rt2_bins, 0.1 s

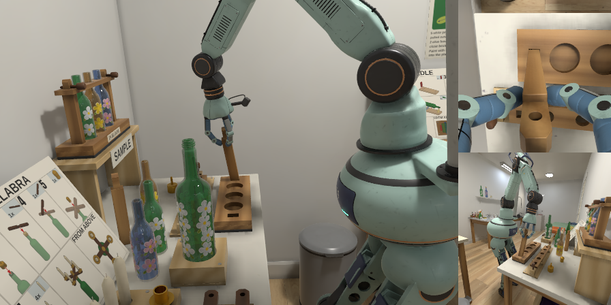R 379 -272 178, -13 -14 -98, 48 86 -18, 19, tips 0 -18 146, 16 9 146, -14 8 146. Base. Camera 299 873 507, 6 -95 -31, -100 -4 -6

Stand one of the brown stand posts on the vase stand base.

0 127 126 128 130 126 127 249 128 128 128 128 128 128 128 128 128 128 128 128
